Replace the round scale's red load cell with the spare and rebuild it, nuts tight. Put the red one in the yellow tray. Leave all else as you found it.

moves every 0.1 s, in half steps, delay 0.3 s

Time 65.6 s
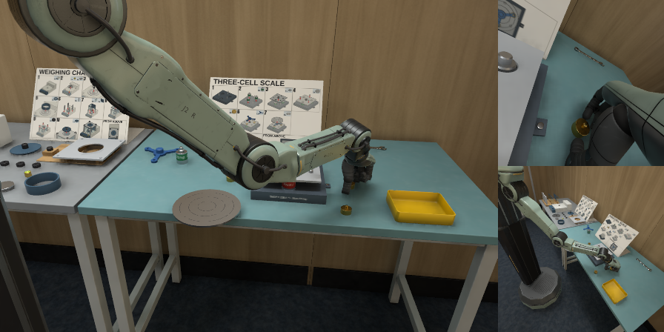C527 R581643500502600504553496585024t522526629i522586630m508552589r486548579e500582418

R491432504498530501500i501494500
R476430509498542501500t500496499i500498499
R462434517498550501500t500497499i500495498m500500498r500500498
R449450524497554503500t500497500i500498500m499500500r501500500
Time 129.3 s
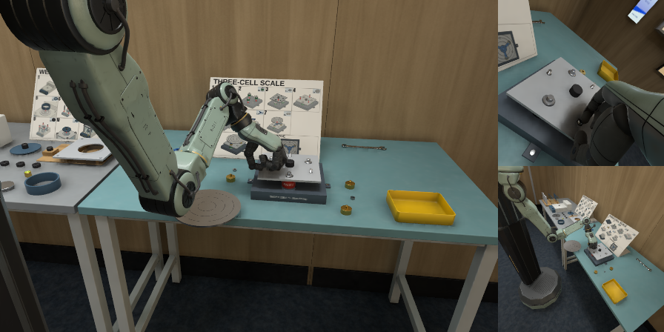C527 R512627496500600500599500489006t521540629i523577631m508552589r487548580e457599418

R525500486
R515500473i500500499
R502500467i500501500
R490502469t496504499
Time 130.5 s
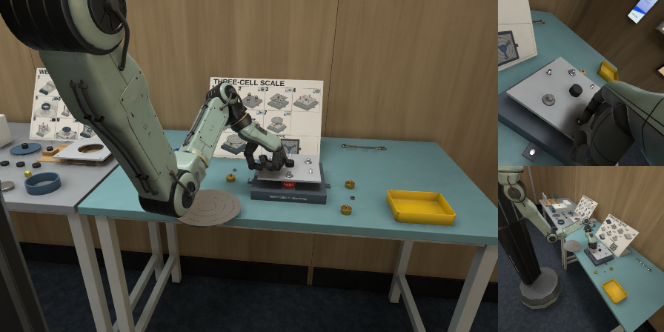C527 R512627495500600500599500490005t521540628i524576631m508552589r487548580e457599418

R522498485i500499500
R514498475
R503500469i500501500
R490502469t497504499
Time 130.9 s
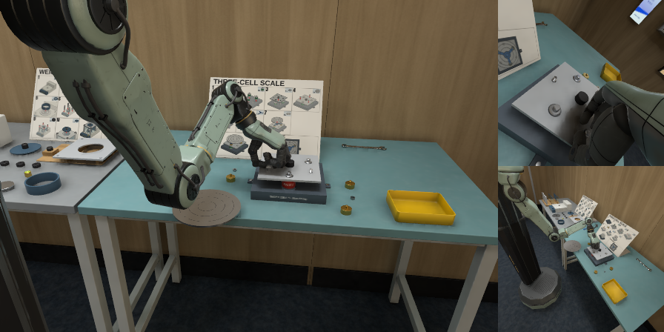C527 R516627500500600500599500490005t522538629i524574630m508552589r487548580e459597421

R486502480t496505498
R489502504t498504499
R496500523t500501500
R499500520
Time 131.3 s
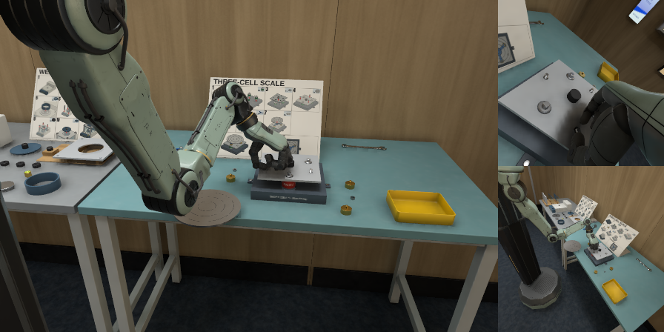C527 R516627495500600500600500490008t523536629i524574631m508552589r487548580e458600417

Rt501499500
hold
hold
R499500485
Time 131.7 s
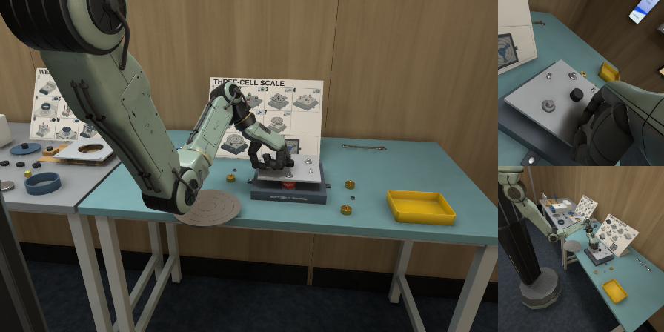C527 R515627497500600500599500490005t522540629i524574631m508552589r487548580e458599419

R497500475
R489500487
R481498507
R488500524
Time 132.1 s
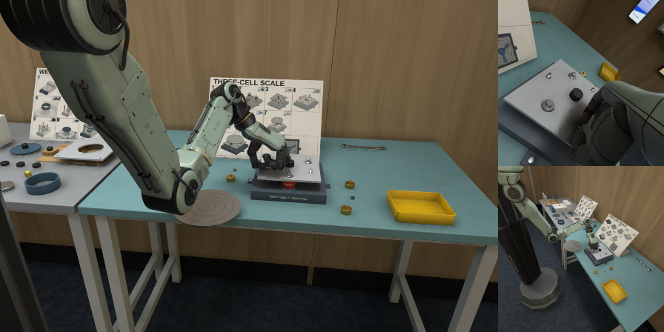C527 R515627496500600500599500490005t522539628i524574631m508552589r487548580e458599418

R499500530
R511500528
R520502518i501496499
R524500501500500500500
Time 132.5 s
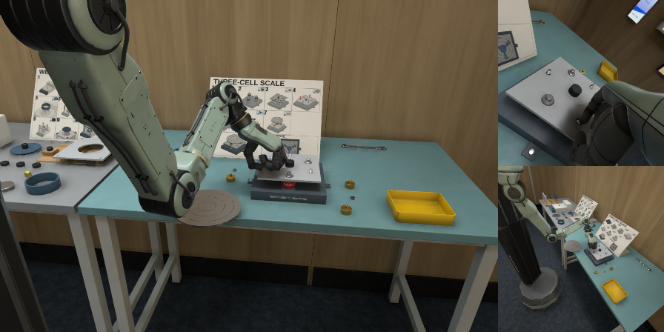C527 R512627496500600500599500490006t522539628i523576631m508552589r487548580e457599418

R524500484i500499499
R514498475
R503500469i499501500
R492502469t496505498
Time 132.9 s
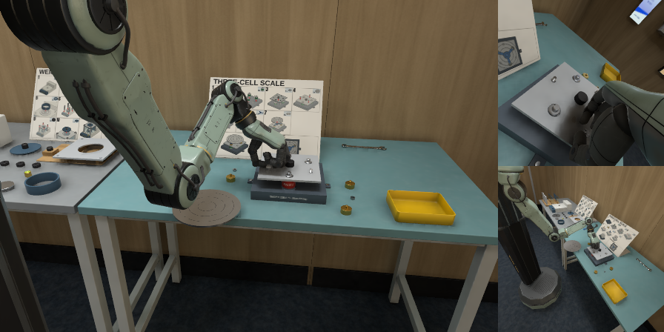C527 R516627499500600500599500490005t522539628i524574631m508552589r487548580e459597421

R482502477t496505498
R477502496t498504499
R476500516t500501500
R487500527t501499500
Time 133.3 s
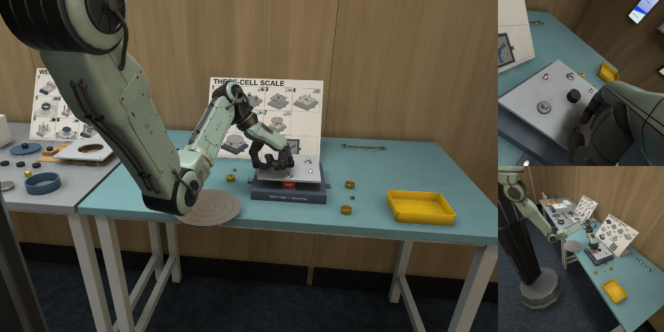C527 R516626494500600500599500490008t523537629i524574630m508552589r487548580e459599417

R498500529
R512500525
R522502517i501496499
R524500501
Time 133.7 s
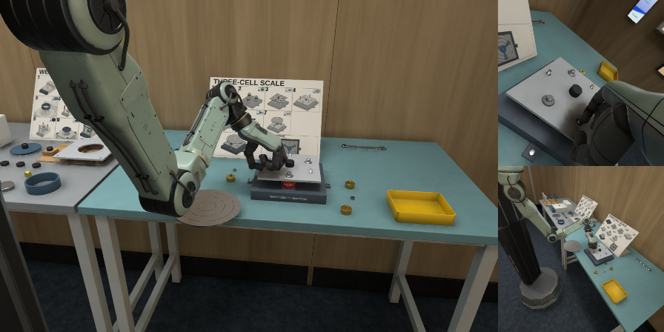C527 R512627495500600500599500490005t522540628i524575631m508552589r487548580e457599418

R522500485i500499500
R514498475
R503500469t498503500
R492502467
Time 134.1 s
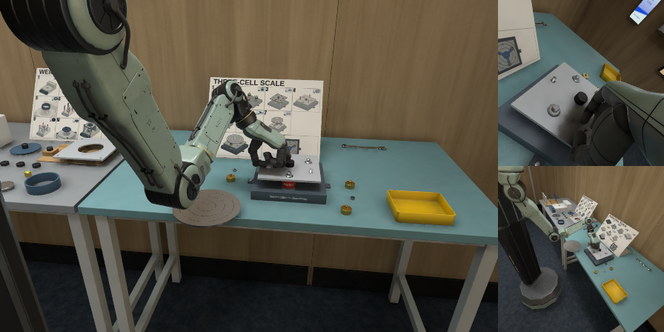C527 R515627500500600500599500490006t522538628i524574631m508552589r487548580e459597421

R483502477t495506498
R477502496t497504499
R475500514t500501500
R486500525t501499500
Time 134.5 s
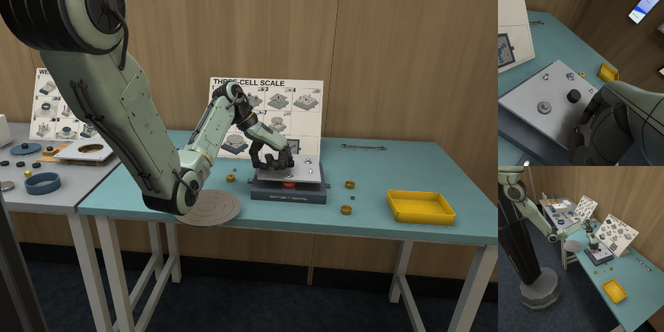C527 R516626495500600500599500490009t524535630i524574631m508552589r487548580e459599417

R499500530
R511500528
R520502518
R524500501
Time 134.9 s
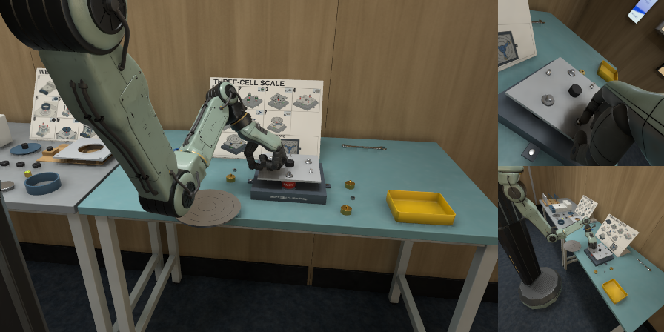C527 R512627496500600500599500489005t522540629i523576631m508552589r487548580e457599418

R524498484
R515498473
R503500469
R491502471
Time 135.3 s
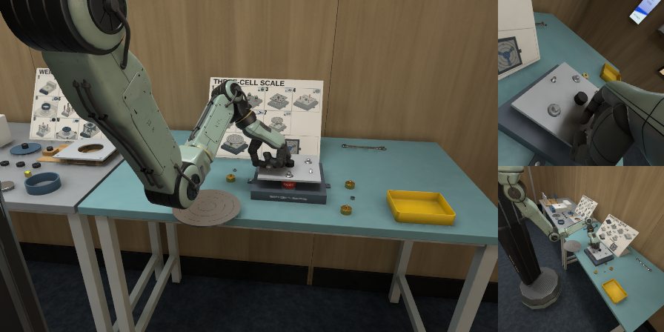C527 R516627499500600499599500490005t522539628i524574631m508552589r487548580e459597421

R485504478t496505498
R479502495
R475500514t500501500
R484500525t501499501
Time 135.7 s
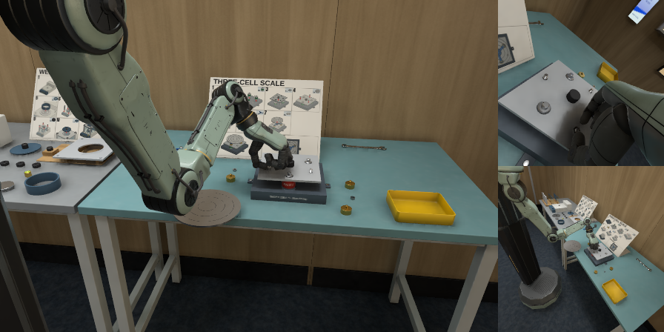C527 R516626494500600500599500490007t523537629i524574631m508552589r487548580e458599417

R498500529
R511500528
R521502520
R525500503i500498499
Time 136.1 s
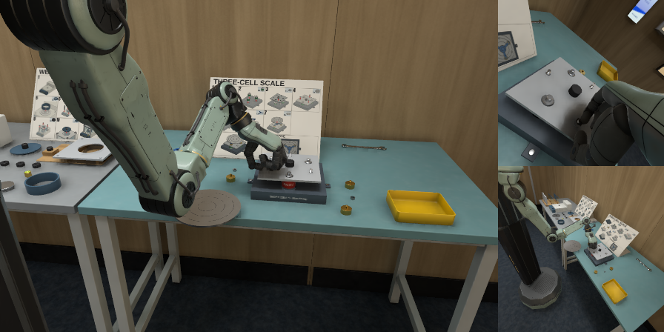C527 R512626496500600500599500489006t522540628i523576631m508552589r487548580e457599418

R524498484
R513498473
R502500467
R492502469t497504498
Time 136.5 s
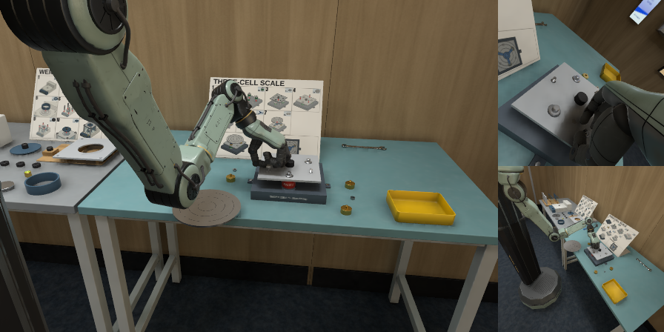C527 R516627500500600499599500490005t522539629i524574631m508552589r487548580e459597421

R483502479t497506498
R476502499
R476500516t500501500
R486500525t501499500
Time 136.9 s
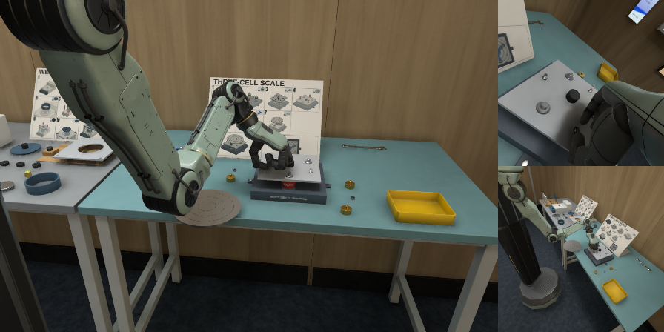C527 R516626494500600500599500490007t523537629i524574630m508552589r487548580e459600417

R498500529
R510500526
R520502518
R525500503
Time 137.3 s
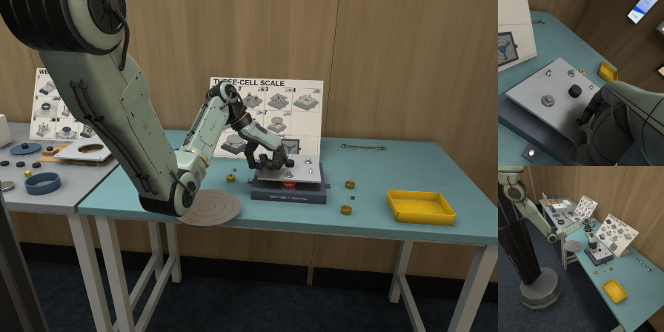C527 R512626495500600500599500490005t522540628i524575631m508552589r487548580e457599418

R525500486
R513498473
R502500467
R492502467t495504499
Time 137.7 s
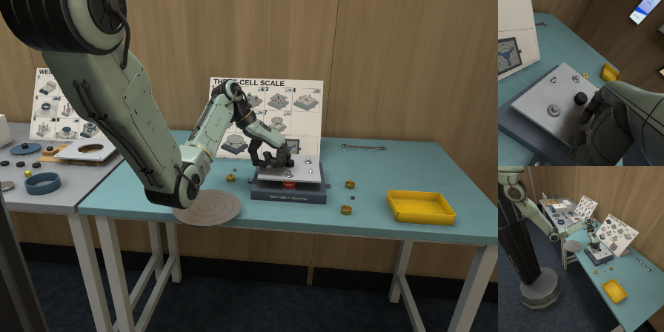C527 R516626500500600499599500490005t522539628i524574630m508552589r487548580e459597421

R483502477t495505498
R479502495t497504499
R476500516t500501500
R485500527t501499500
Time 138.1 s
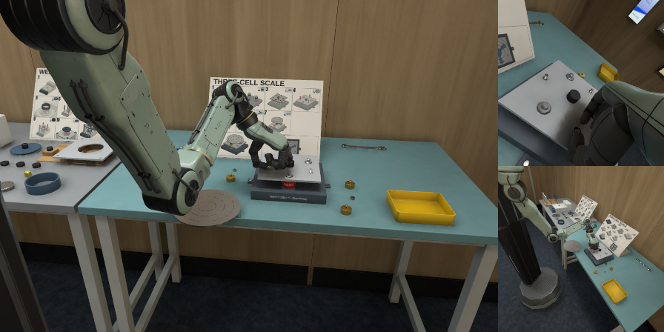C527 R516626494500600500599500490007t523537629i524574630m508552589r487548580e459599417

R498500529
R512500525
R519502516
R512500498
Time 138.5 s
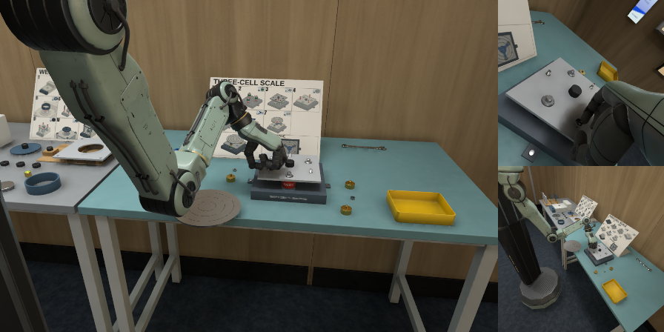C527 R512626495500600500599500490005t521540628i524575631m508552589r487548580e457599418

R502500478
R498500479
hold
hold
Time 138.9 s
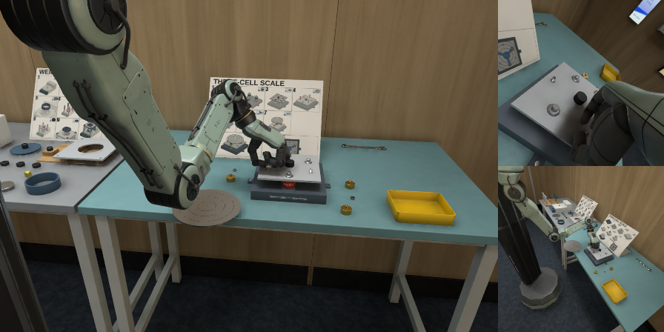C527 R515626499500600500599500490005t522539628i524574630m508552589r487548580e459598421

R501500502
hold
hold
R499500485
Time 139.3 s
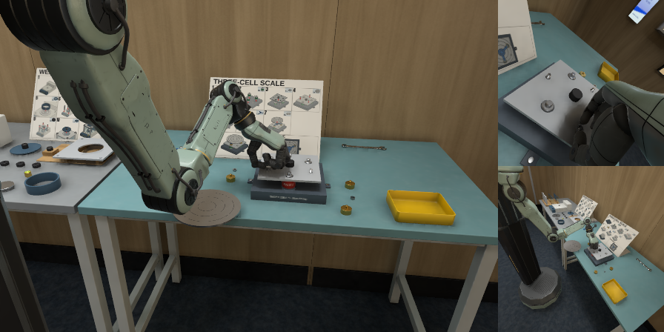C527 R515626496500600500599500490005t522539628i524574630m508552589r487548580e458599419

R498500477
R490500491
R482500509
R486500525
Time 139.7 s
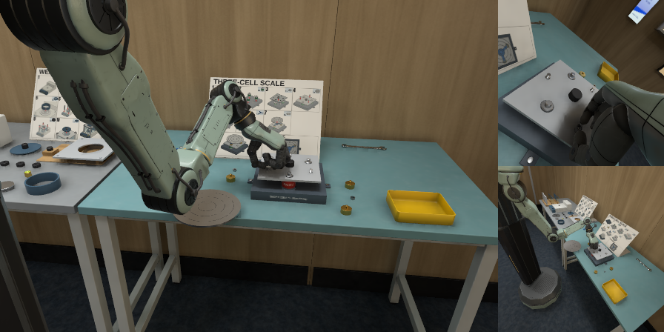C527 R515626495500600500599500490005t522539628i524574630m508552589r487548580e458599418

R499500530
R511500528
R520502518
R526500501
